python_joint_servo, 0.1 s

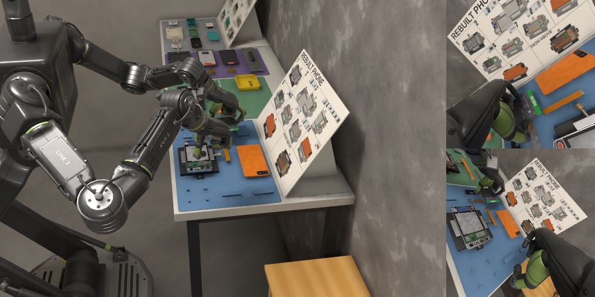R joints 55 51 -48 118 61 -78 25, 474 -171 143, 0 0 -100, 86 51 0, 25, tips 17 19 107, 17 74 108, 6 43 74, -10 41 66, -22 40 59. L joints 44 21 -44 100 18 -91 47, 551 106 62, 2 0 -100, -100 -5 -2, 35, tips 15 -13 111, 15 -81 112, 7 -44 64, -10 -41 57, -22 -41 51. Torso joints 392. Base. Camera 372 -1207 868, 10 82 -56, 99 -13 -1
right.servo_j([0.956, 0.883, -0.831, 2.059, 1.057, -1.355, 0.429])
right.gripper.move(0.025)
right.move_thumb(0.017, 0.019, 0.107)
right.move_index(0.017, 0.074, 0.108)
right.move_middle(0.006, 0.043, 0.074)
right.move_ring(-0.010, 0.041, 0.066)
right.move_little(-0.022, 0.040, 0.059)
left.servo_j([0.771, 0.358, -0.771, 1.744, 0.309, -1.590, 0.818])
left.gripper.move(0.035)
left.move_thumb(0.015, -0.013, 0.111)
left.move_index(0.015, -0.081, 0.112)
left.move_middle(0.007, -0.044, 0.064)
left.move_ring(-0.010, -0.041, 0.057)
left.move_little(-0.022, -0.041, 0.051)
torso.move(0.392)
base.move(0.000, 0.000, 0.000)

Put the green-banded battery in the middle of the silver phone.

right.move_thumb(0.016, 0.019, 0.107)
right.move_little(-0.021, 0.040, 0.058)
left.servo_j([0.735, 0.313, -0.817, 1.849, 0.254, -1.680, 0.881])
left.gripper.move(0.020)
left.move_thumb(0.015, -0.020, 0.110)
left.move_index(0.016, -0.073, 0.110)
left.move_middle(0.007, -0.044, 0.063)
left.move_ring(-0.011, -0.043, 0.056)
left.move_little(-0.022, -0.042, 0.050)
